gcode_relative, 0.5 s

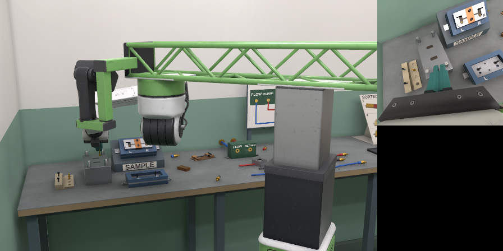R 803 -246 991, 39 -59 -71, -84 -54 -1, 4. Base. Camera -327 1020 1455, 47 -85 -22, -88 -48 -1

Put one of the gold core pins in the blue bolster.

G91 G1 X-73.7 Y-50.0 Z-29.3 A-0.1 B-0.1 C-9.7 S0.0
